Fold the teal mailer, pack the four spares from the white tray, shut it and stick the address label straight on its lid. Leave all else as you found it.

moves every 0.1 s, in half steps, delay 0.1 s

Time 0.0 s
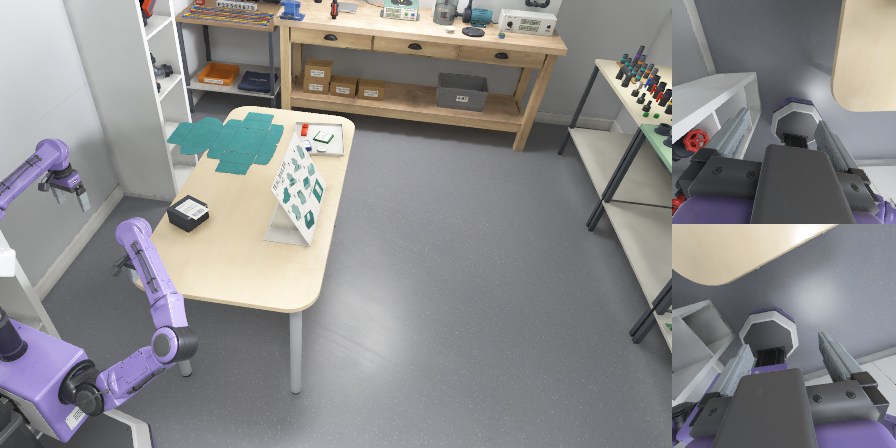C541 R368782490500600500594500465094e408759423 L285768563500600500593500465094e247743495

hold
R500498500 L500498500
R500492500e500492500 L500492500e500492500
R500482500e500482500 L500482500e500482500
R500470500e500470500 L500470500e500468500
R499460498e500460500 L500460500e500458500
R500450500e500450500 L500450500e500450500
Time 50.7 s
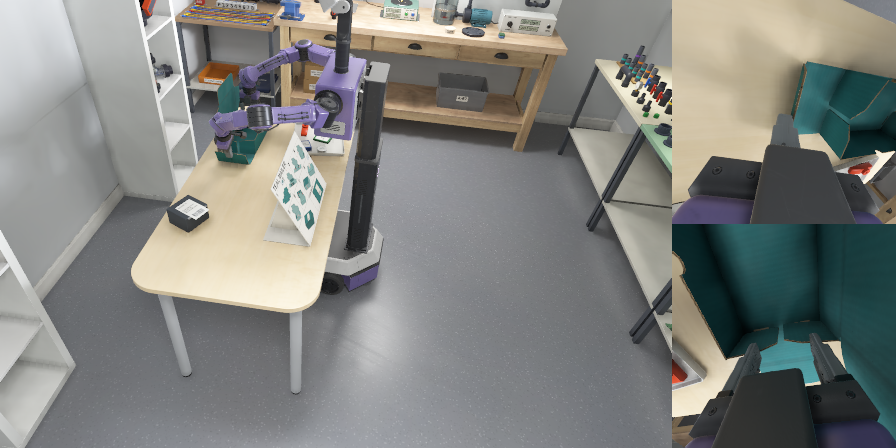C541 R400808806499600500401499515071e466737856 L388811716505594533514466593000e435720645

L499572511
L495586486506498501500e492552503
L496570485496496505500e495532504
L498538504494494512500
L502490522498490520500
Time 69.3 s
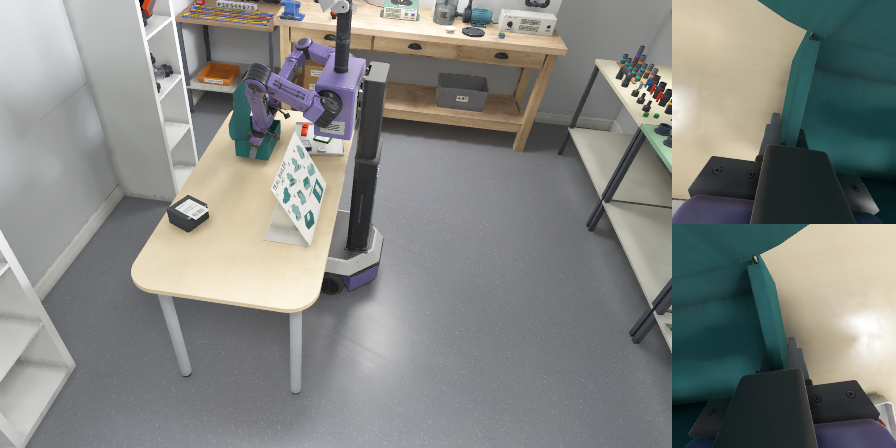C541 R424822787475597504516500599013e467736857 L415822728474596504514500599013e431698680

R522528483 L524528482e490520497
L511516494498500497500e494514502
Le497504502
L502502499
hold
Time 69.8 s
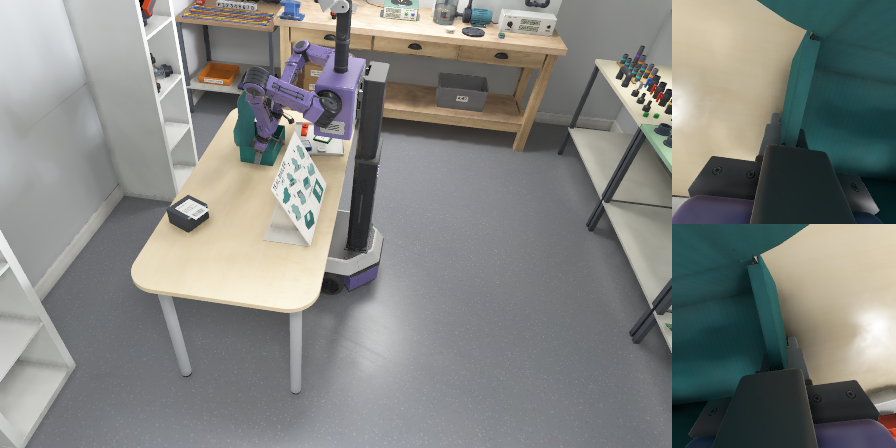C541 R426825785475597504515500599013e466738856 L418825726475597504514500599013e430701679

hold
hold
R499500498501500502527 L500502500500500500527
hold
hold
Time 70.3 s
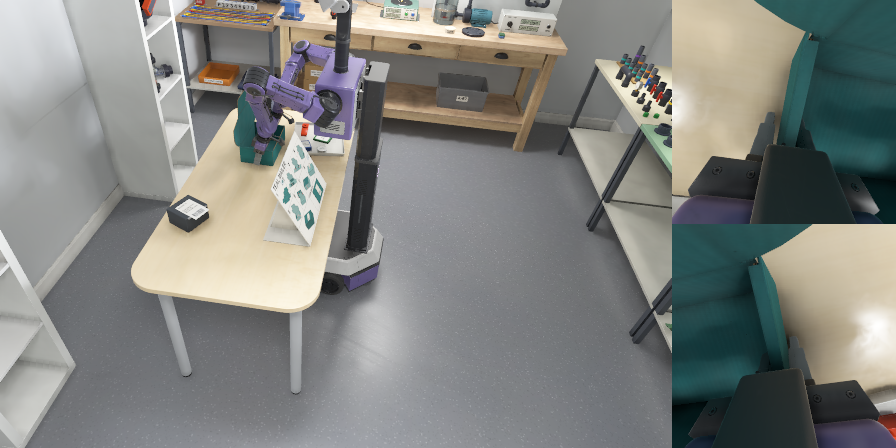C541 R426825785475597504515500599041e465738855 L418825726475597504515500599040e430701679

R500502500
hold
R500498500 L500496500
R500490500 L500490500
R500478500 L500478500
R498468501 L500468500
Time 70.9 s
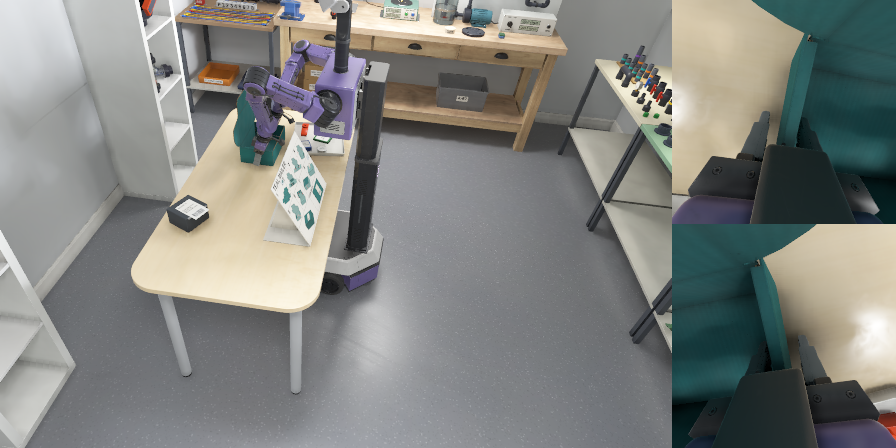C541 R426824785475597504515500599040e465737856 L418824726475597504514500599040e430699679

R500474500 L502474499
R500484500 L500484500
hold
hold
L500500500
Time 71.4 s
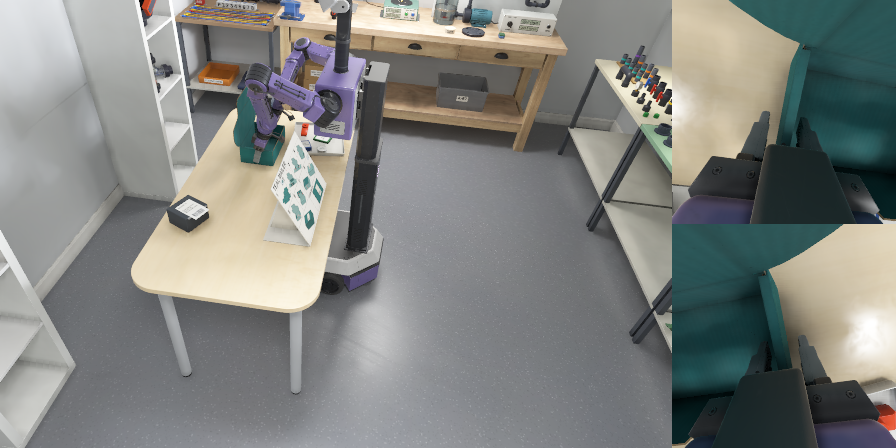C541 R426820785475597504515500599040e466735856 L418821726475597504514500599040e432696678

hold
R500498500 L502496499
R500486500e502490503 L500484500e501484502
R500468500e502472503 L500468500e501466502
R500448500e502452503 L500448500e501450502
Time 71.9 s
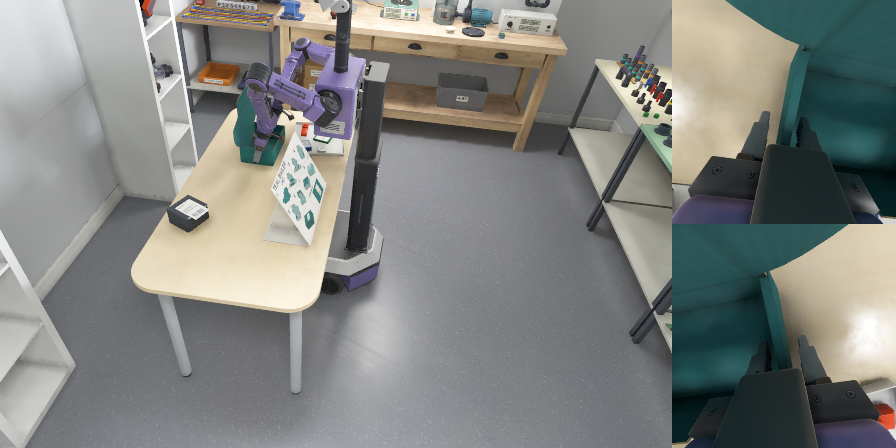C541 R426818785475597504515500599040e466734856 L418818726475597504514500599040e432694678

R502434499e501438502 L500434500e504436499
R500430500e501434502 L500430500e506432498
R500438500e501438502 L500438500e503438500
R500442500e501442502 L500442500e500444500
R500444500e500444500 L500444500e498444501
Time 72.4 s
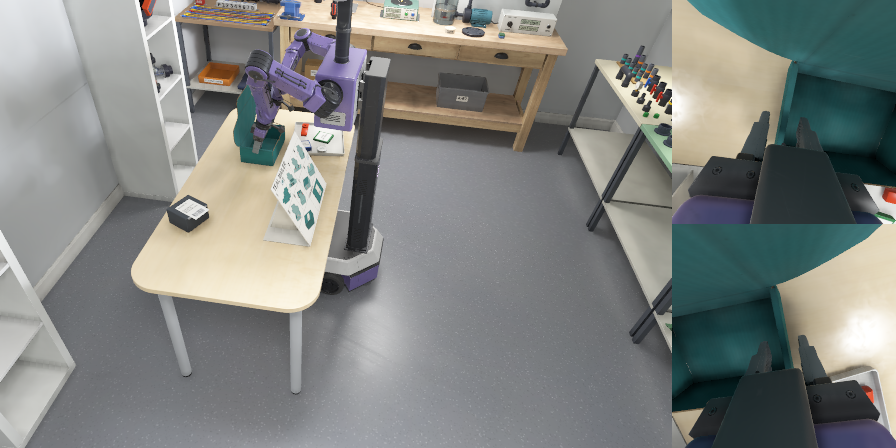C541 R426806785475597504515500599040e466721856 L418805726475597504515500599040e433682678

R500446500e500444500 L500446500e497446502
R500456500e499450498 L500456500e492456503
R500474500
hold
L500498500
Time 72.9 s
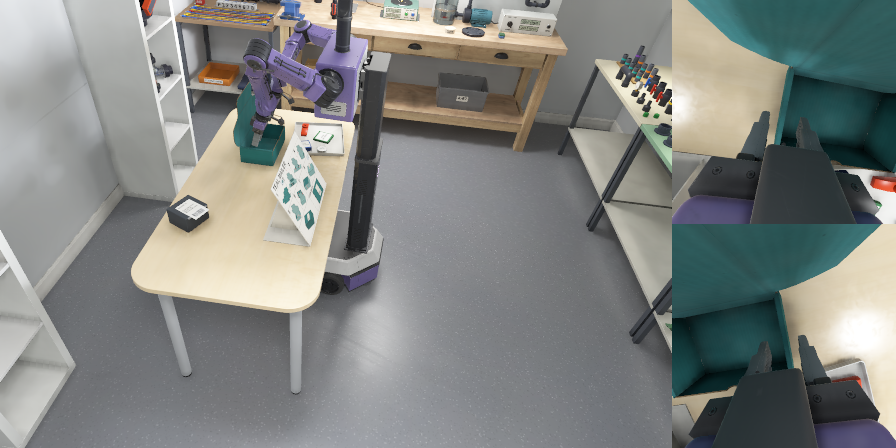C541 R426798785475597504515500599040e466713856 L418798726475597504514500599040e432674679

R500498500 L500498500
hold
hold
hold
B497500500
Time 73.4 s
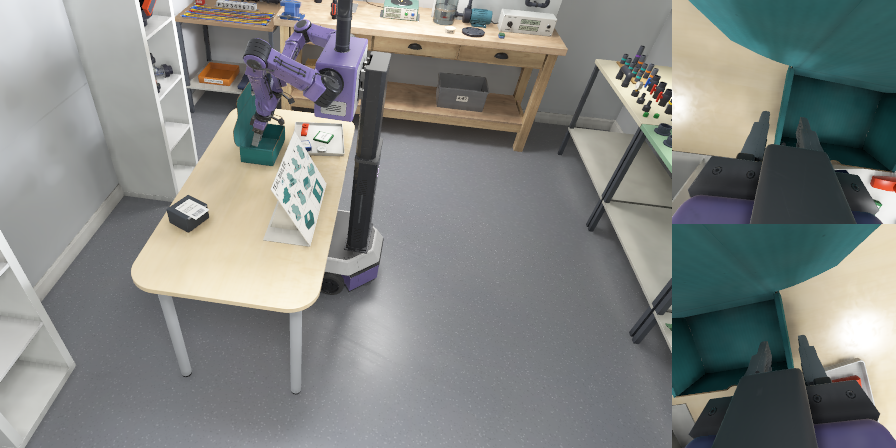C541 R426798785475597504515500599040e466713856 L418798726475597504514500599040e432674679

B486500500
B470500499
B455500499
B446500499
B444500500
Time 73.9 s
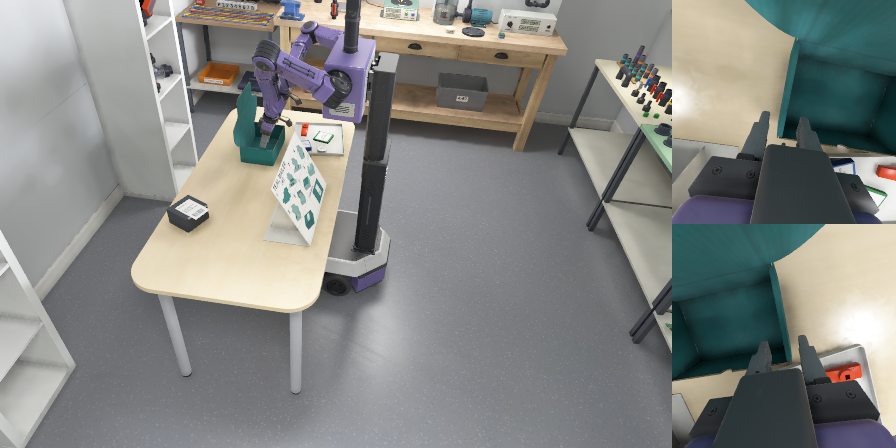C541 R442798782475597504516500599040e482713853 L434798723475597504515500599040e448674676

B449500499
B461500499
B478500500
hold
hold
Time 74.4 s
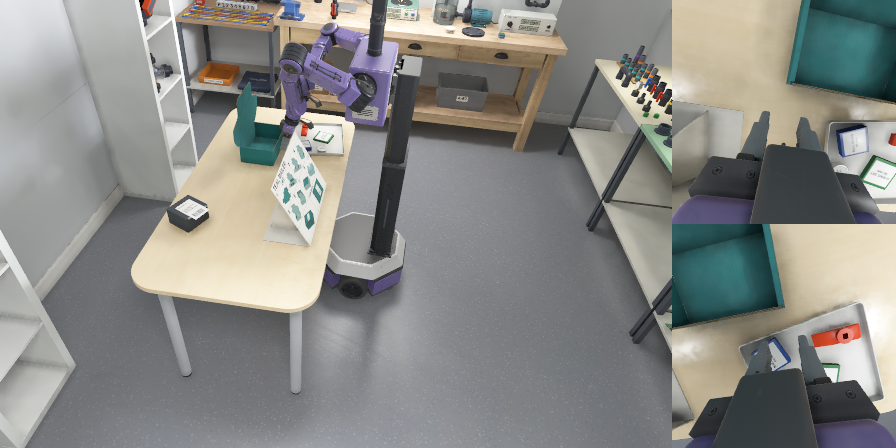C541 R460797779474597504516500599040e499713850 L451797720474597504515500599040e464674673

hold
hold
hold
R512498519499470496513
R515502539500438490500
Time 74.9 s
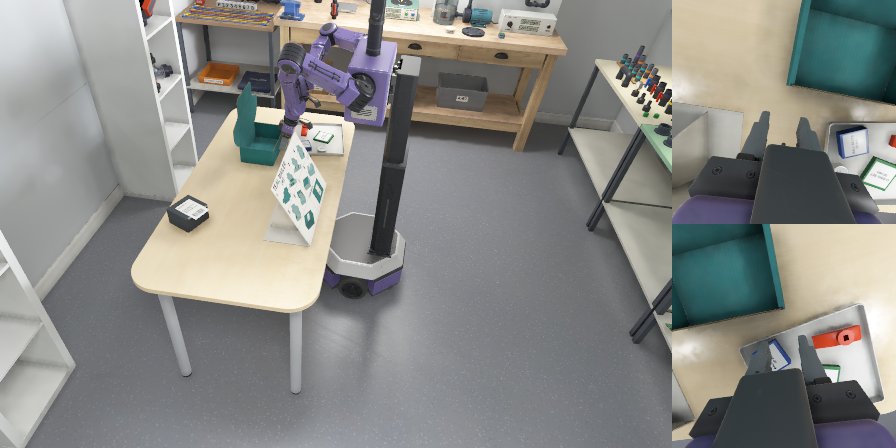C541 R459797779475597504515500599040e498713850 L450797720475597504515500599040e464674673

R520504558502412486500e568498558
R524504563503404485500e569496556
R528502562505402486500e563498545
R527502560507400487500e557498537
R525502559509400488500
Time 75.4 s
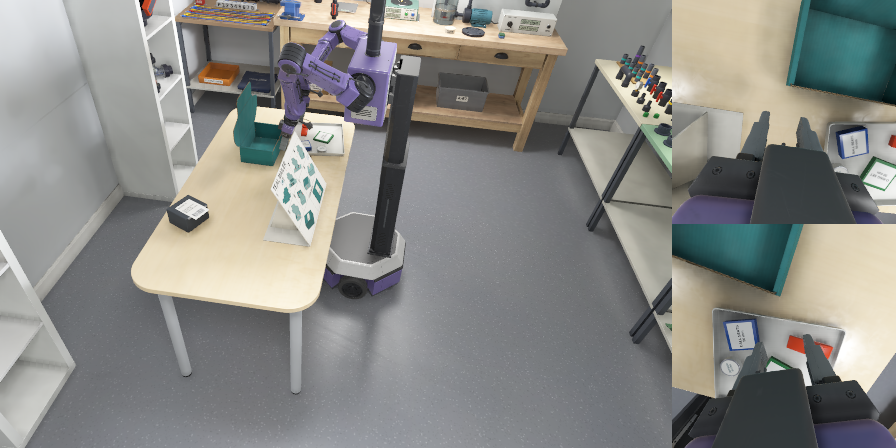C541 R464798792486599493451499587053e512712861 L450797720475597504515500599040e464674672

R524504560511400489500
R525508562513400490500
R524510560514400492500e529504515
R521522550515402493500
R517534538515406493500
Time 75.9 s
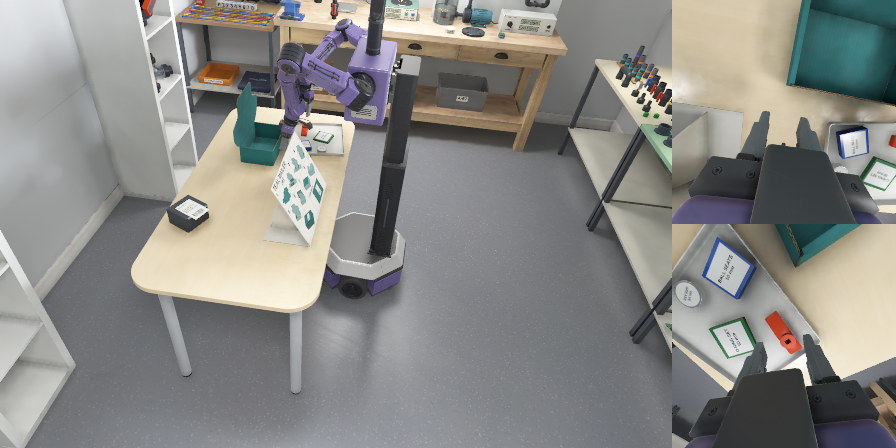C541 R469800803497600496406499534053e519712865 L450798720475597504515500599040e464674673

R510532523512432496500
hold
hold
hold
hold
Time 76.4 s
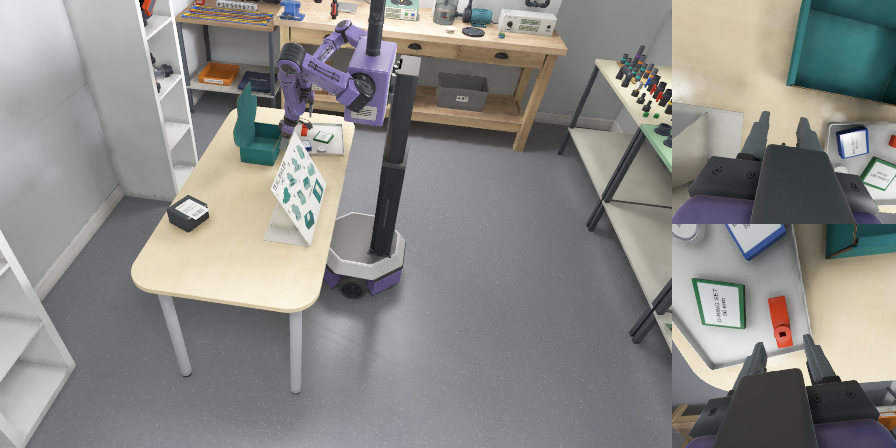C541 R470804806500600500400500505053e518713865 L450798720475597504515500599040e464673673

R505536496
R508574494
R511604494e475548481
R508606497e478550482
R504586499e485546484
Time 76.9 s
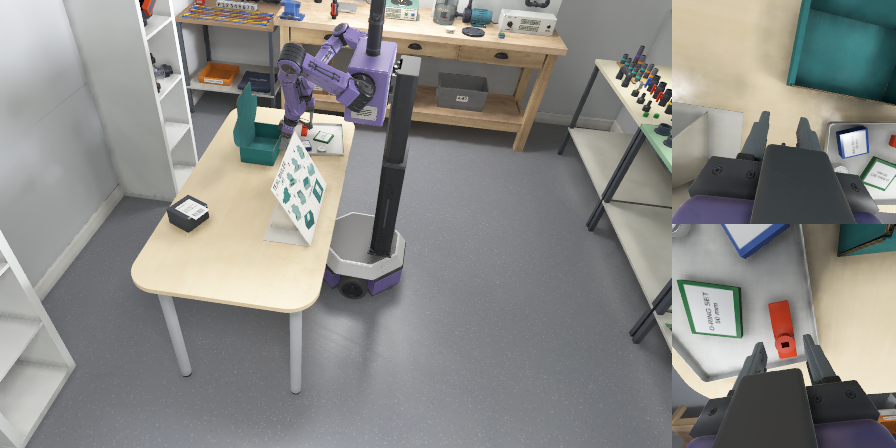C541 R471817806500600501400500505053e515719862 L450798720475597504515500599040e464673673

R502560499e487530487
R500532500
hold
hold
hold
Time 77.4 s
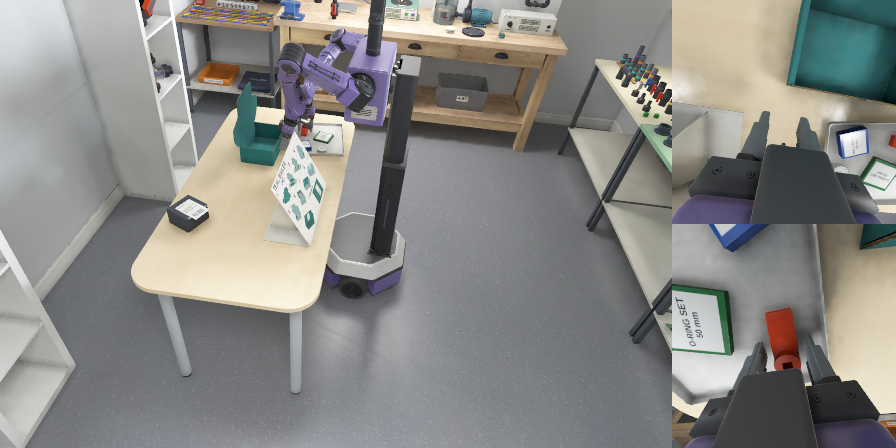C541 R471825806500600500400500505053e513722860 L450798720475597504515500599040e464673673

hold
R502500499500500500473
hold
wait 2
R500496500
R500488500500500500493
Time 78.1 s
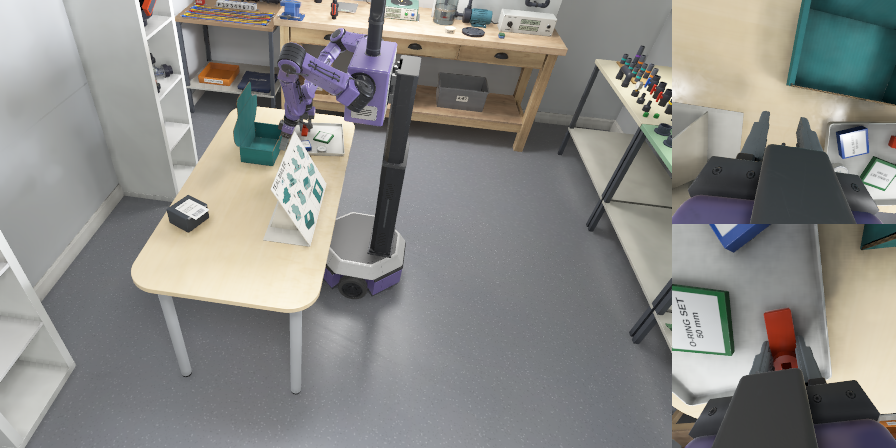C541 R471825805500600500400500505033e513722860 L450798720475597504515500599040e464673673

R494462495
R486424485500502500500
R471400469500504500500e490460500
R454394447500504500500
R437406430500504500500
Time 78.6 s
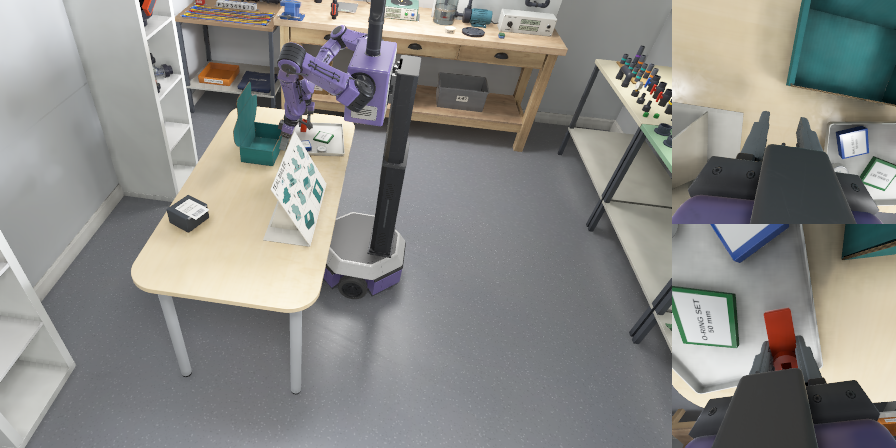C541 R469814803499600500400499507033e512717861 L450798720475597504515500599040e464673673

R424422415500504500500
R414436410500506500500e417478433
R409450403e413484418
R407462400500506500500e420494413
R406474399e422500403
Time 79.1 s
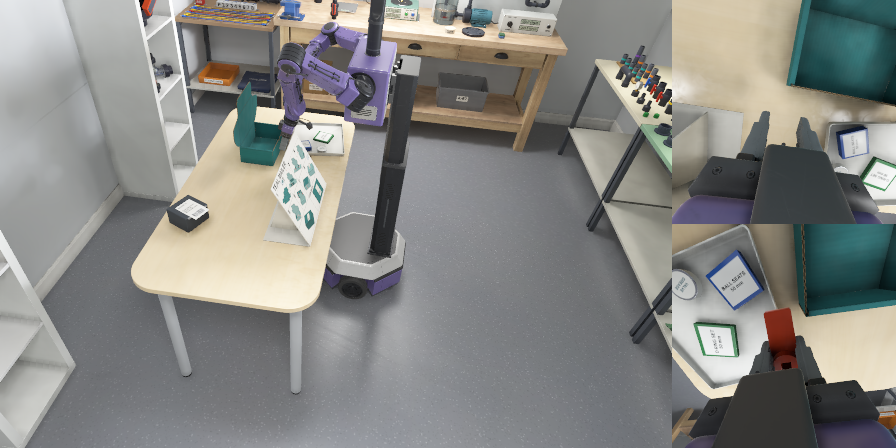C541 R452799786500600501401500510033e495712847 L450798720475597504515500599040e464673673

R406490399498506501500e430514397
R405510401e438524391
R422516419498504501500e453526404
R451516450
hold
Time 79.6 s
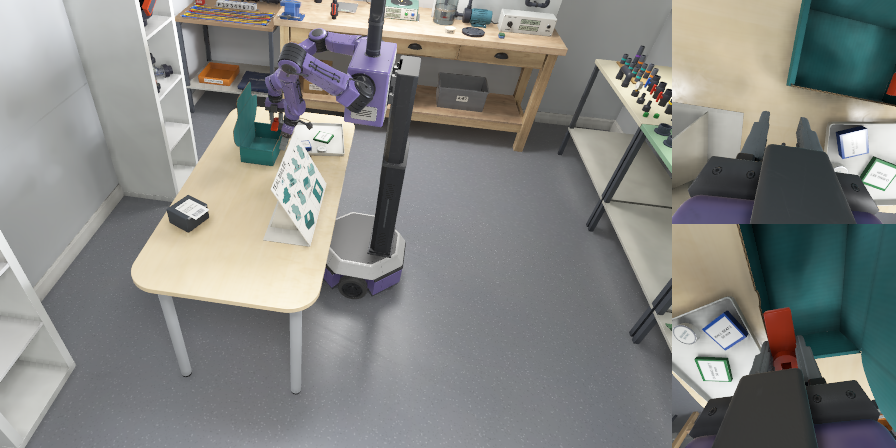C541 R434799767501600500401501513033e483715827 L450798720475597504515500599040e464673673

hold
hold
hold
R500546500500502500500
R499592498e500554477
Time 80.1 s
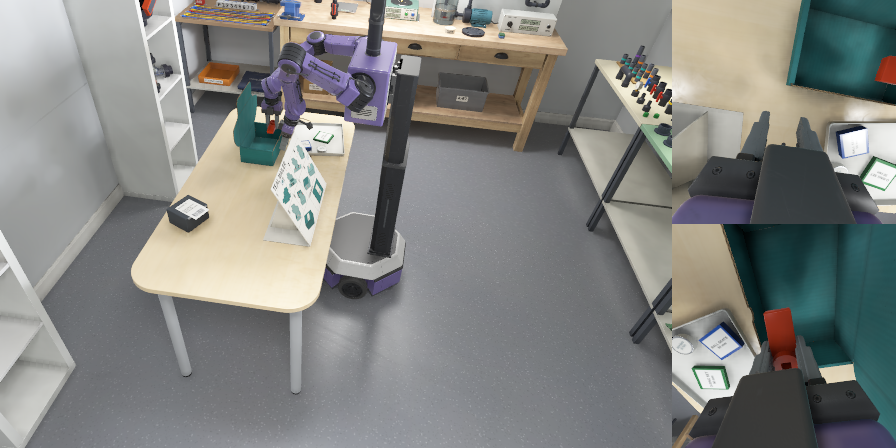C541 R433799765500600500401500513033e483716826 L450798720475597504515500599040e464673673

R500632500e501578466
R500636500e505580464
R501612502e505566468
R501578502
R500540500
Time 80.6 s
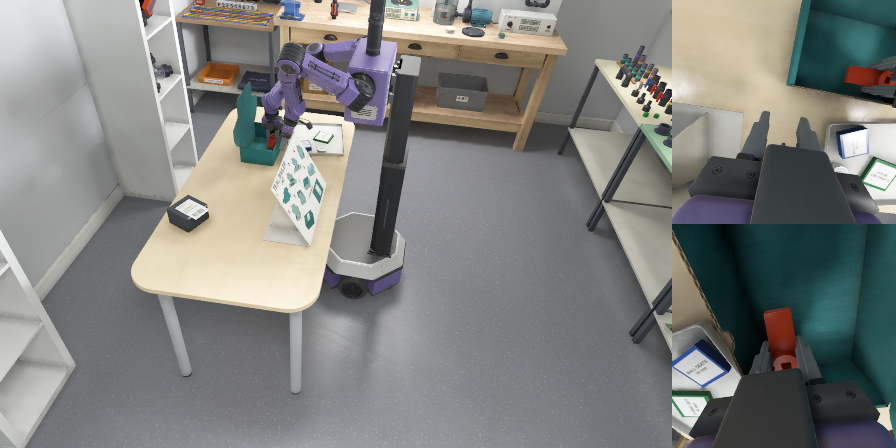C541 R432821765501600500401501514033e483728820 L450798720475597504515500599040e464674673

R500518500
hold
hold
hold
R498500501
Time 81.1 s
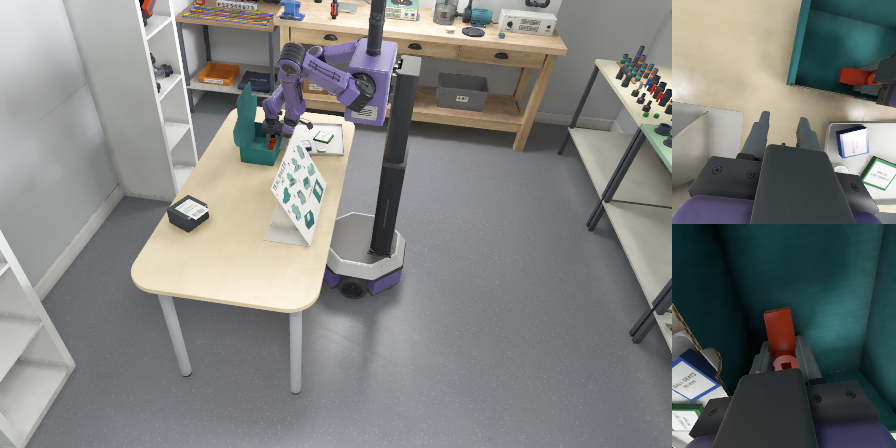C541 R432825765500600500401500514033e484731818 L450797720475597504515500599040e464673673

hold
hold
hold
hold
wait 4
R500500500500500500510
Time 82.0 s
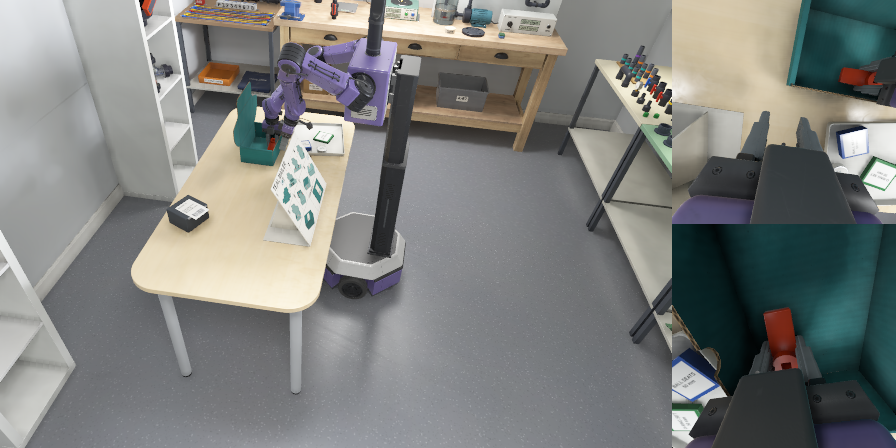C541 R432825765500600500401500514033e483731819 L450798720475597504515500599040e464673673

R500500500500500500508
hold
hold
R502494499
R502460499
R503420500
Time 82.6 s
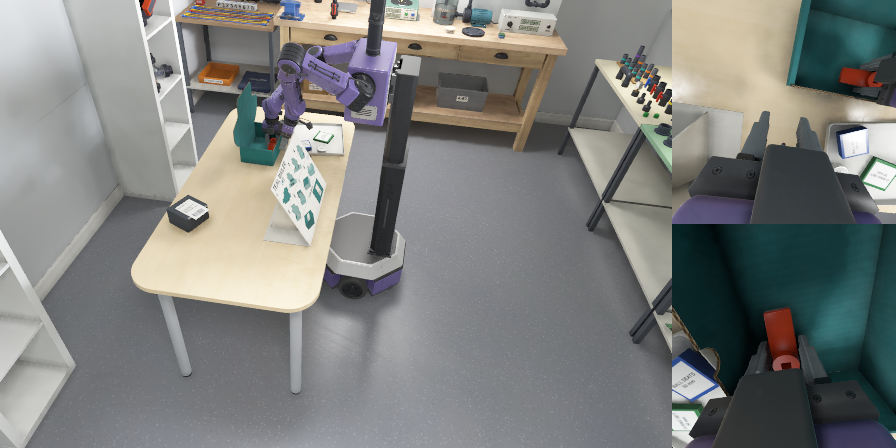C541 R432825765500600500401500514041e483730819 L450798720475597504515500599040e464673673

R501382502e495434536
R505368504500506500500e499426541
R534388511500532500500e509428554
R571422526502564499500e520432568
R609464539500588497500e531446575
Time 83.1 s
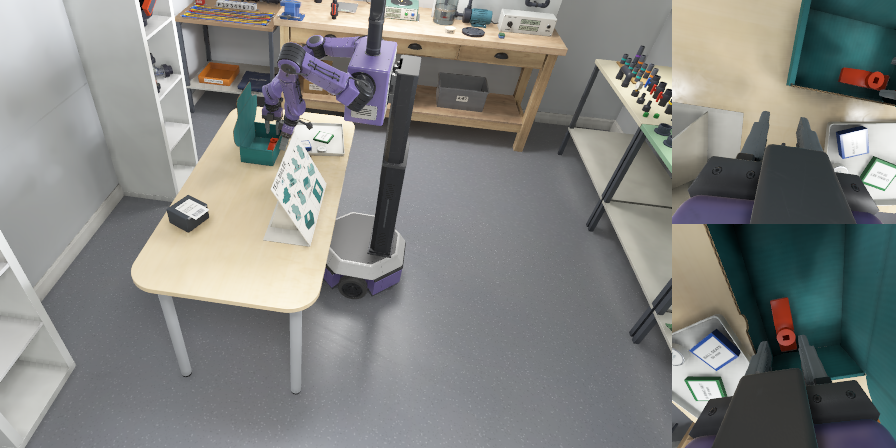C541 R435803766499600500403499522041e484716829 L450798720475597504515500599040e464674673

R628494547500600497500e540454580
R639510551499604498500e545466577
R641518555499606498500e549472573
R641514555499606498500e555476574
R640508556499606498500e558480569
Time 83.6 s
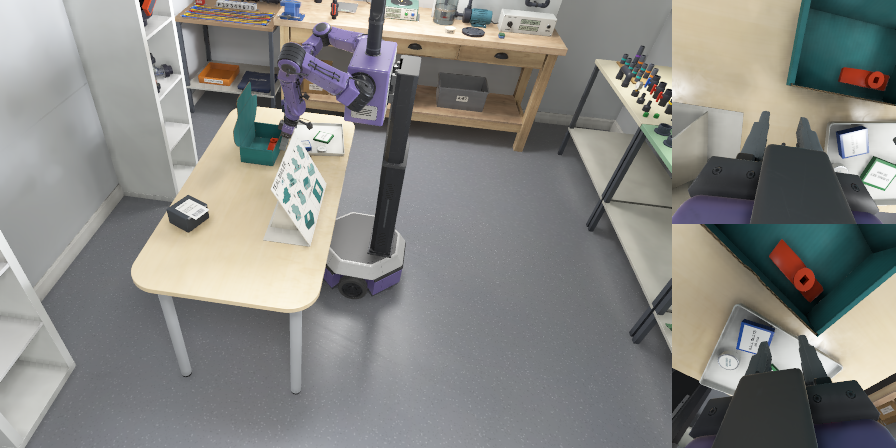C541 R460802775499600500439499580041e493708844 L450798720475597504515500599040e464673673

R641504557499606498500e568484574
R639502559499606498500e575494571
R634514558499606498500e577504567
R622530552500604497500e573524557
R588530535500578497500e552522541
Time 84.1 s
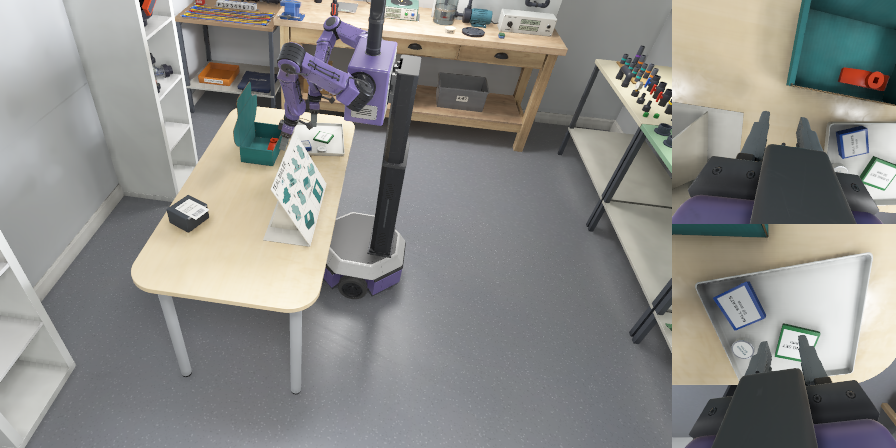C541 R488804787499600500509500600041e508707858 L450798720475597504515500599040e464674673

R550520519
hold
hold
hold
hold
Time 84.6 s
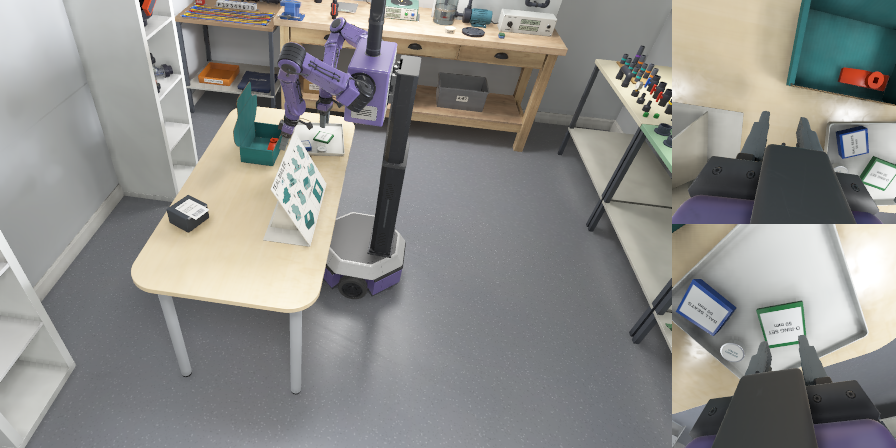C541 R496807790500600500535500594041e512709861 L450798720475597504515500599040e464673673

R502534499500502500540
R500566497500506500540
R500592497500506500540e475554481
R500592497500504500521
R502574499
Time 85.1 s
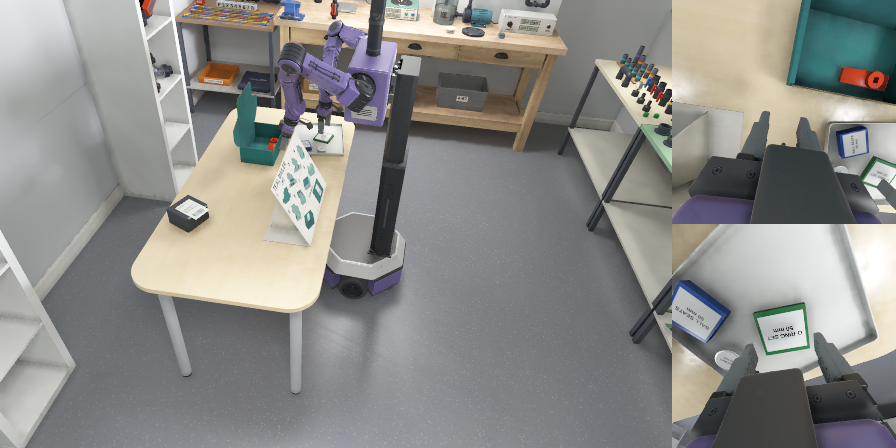C541 R496817790500600501537499593093e508716858 L450797720475597504515500599040e464673673

R503552500
R501528502498500501500
R500512500
hold
hold
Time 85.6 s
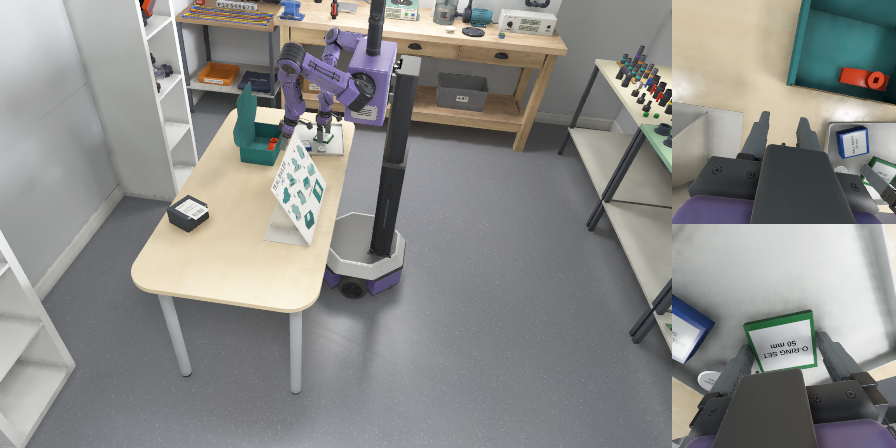C541 R496826790500600500538500593094e506720856 L450798720475597504515500599040e464673673

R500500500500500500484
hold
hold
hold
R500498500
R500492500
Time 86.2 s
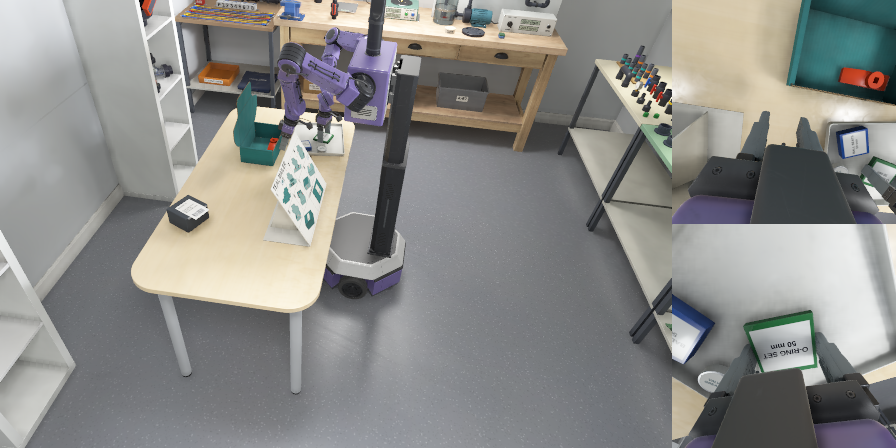C541 R496826790500600500538500593083e506720856 L450798720475597504515500599040e464673673

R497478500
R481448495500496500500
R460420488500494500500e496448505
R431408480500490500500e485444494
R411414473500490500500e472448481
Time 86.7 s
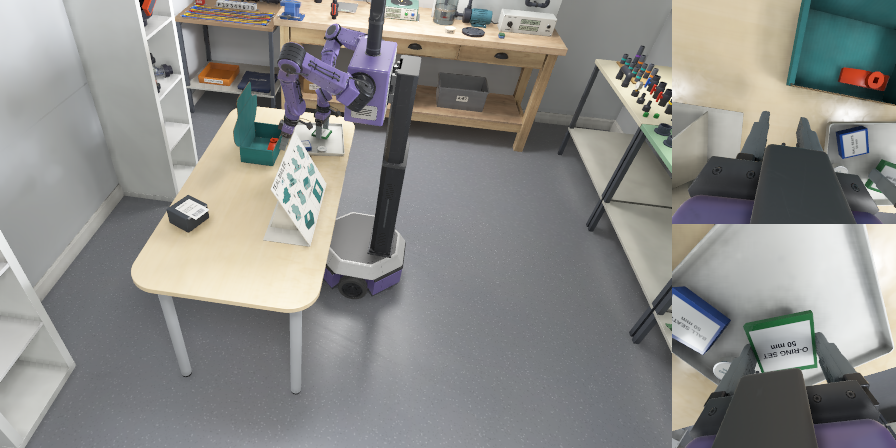C541 R491815789500600500535500594084e506713857 L450797720475597504515500599040e464673673

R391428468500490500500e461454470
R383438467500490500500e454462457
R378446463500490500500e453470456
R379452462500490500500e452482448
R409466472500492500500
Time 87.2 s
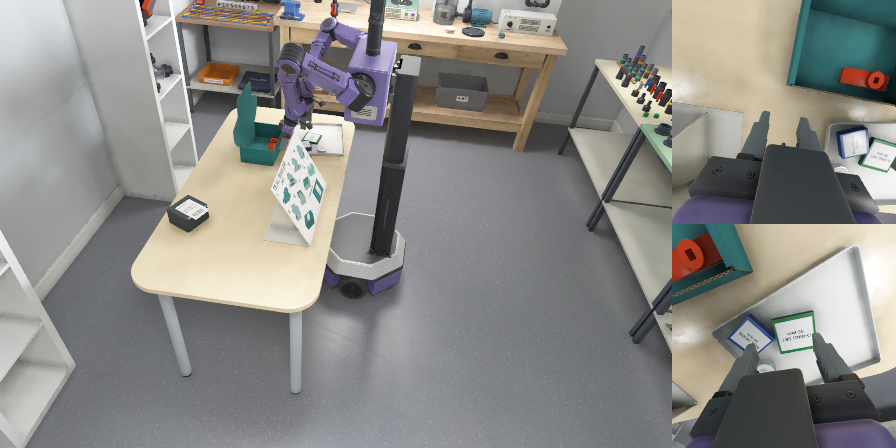C541 R468802782500600500528500596078e497706849 L450797720475597504515500599040e464673673

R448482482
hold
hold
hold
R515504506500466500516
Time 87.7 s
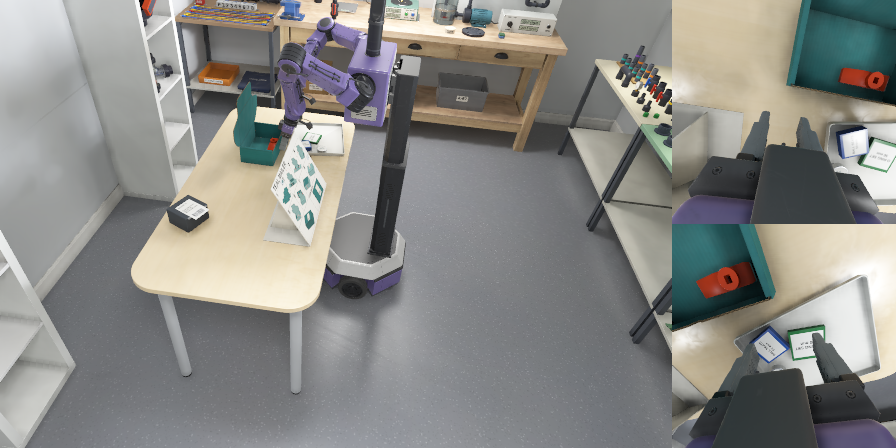C541 R461800780500600500526500597078e495705846 L450797720475597504515500599040e464673673

R531508511500430500500e517508522
R545510516500402500500e526516530
R549510518500392500500e529518533
R549512518500390500500e529514531
R549510518500388500500e528514529
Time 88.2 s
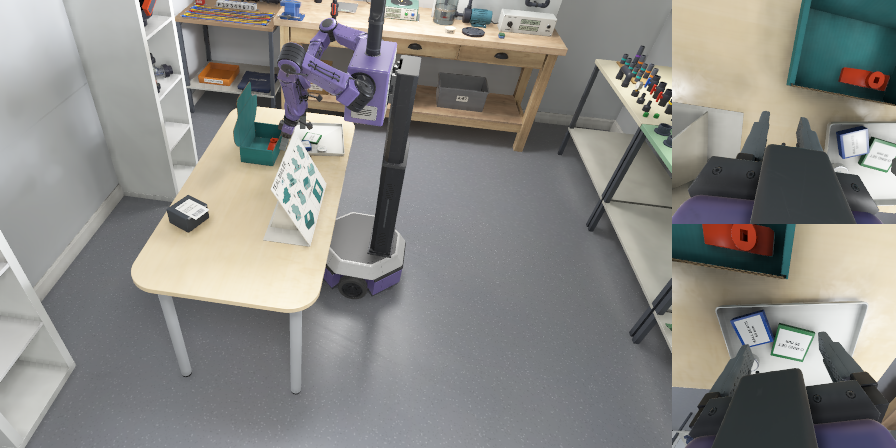C541 R468802782500600500474500597094e498707850 L450798720475597504515500599040e464674673

R549512518500388500500e527514525
R546512517500388500500e527512525
R542520515500390500500e521512517
R535526513500396500500e517520512
R525522509502424499500
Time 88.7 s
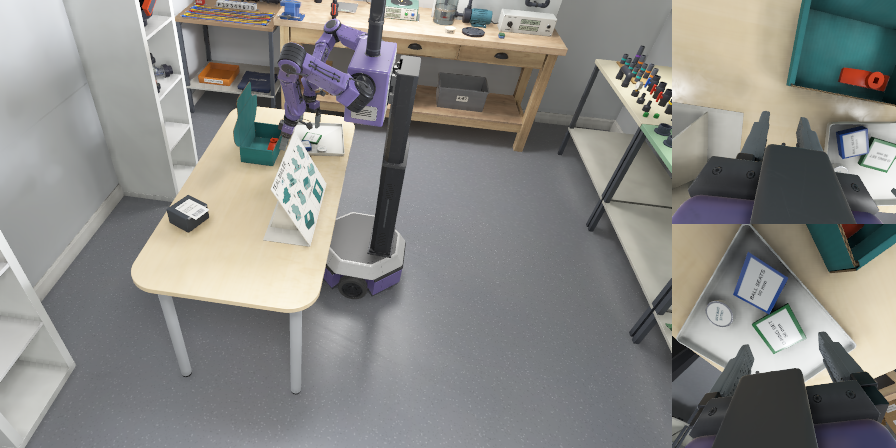C541 R478805786500600499410500543094e504711856 L450797720475597504515500599040e464673673

hold
hold
hold
hold
hold
R504534499
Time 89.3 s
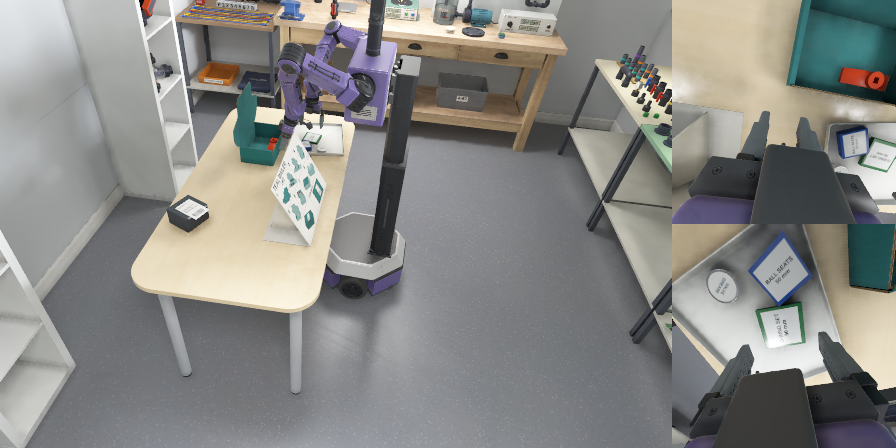C541 R480807787500600500403500526094e505712856 L450798720475597504515500599040e464673673

R506566498
R509592498e485550484
R506592498e488552484
R504574499e493544488
R503552500
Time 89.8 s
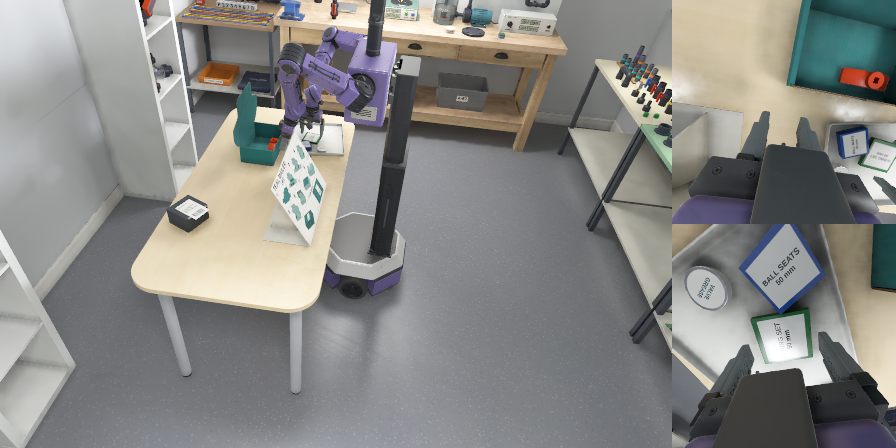C541 R481822786501600500404501526094e502720853 L450798720475597504515500599040e464673673

R502528499
hold
hold
hold
R500500500498500501480
hold
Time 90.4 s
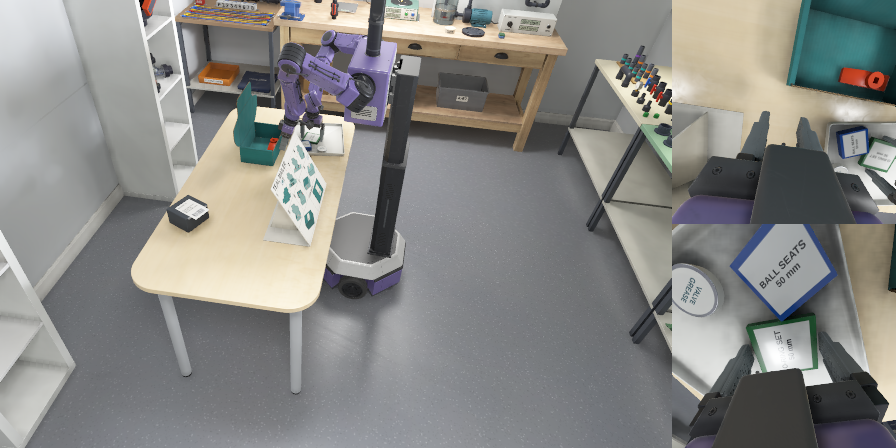C541 R481826786500600500404500526094e501722852 L450798720475597504515500599040e464673673

hold
hold
R500498500
R500494503
R501484504
R502466506
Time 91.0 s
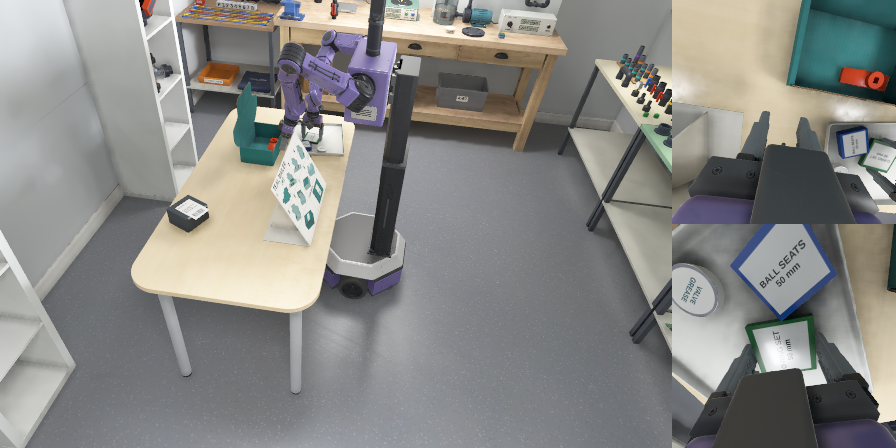C541 R481825786500600500404500526083e502722852 L450798720475597504515500599040e464673673

R501444504500502500500
R490418500502522499500e509456515
R472400494502544499500e506452511
R446398483502562499500
R423410476500570500500
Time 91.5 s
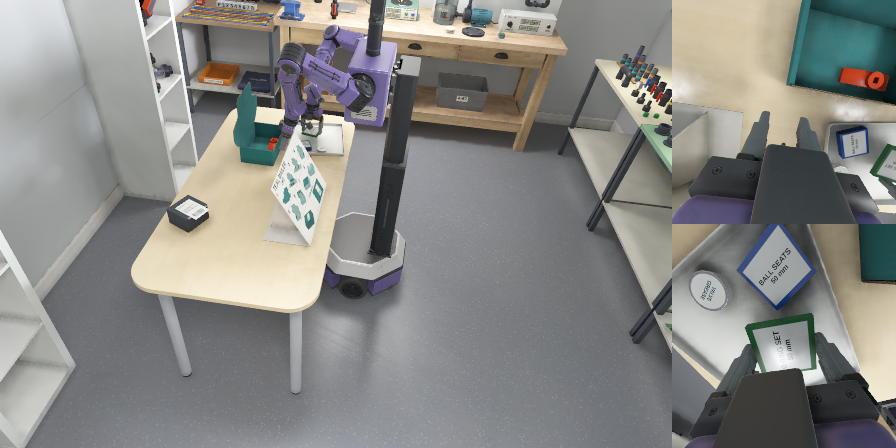C541 R479811787500600500408500539083e504713855 L450798720475597504515500599040e464673673

R401428471500572500500
R389444468500574500500
R380462467500574500500e446482441
R376478465500572500500e448496439
R376490462498572501500
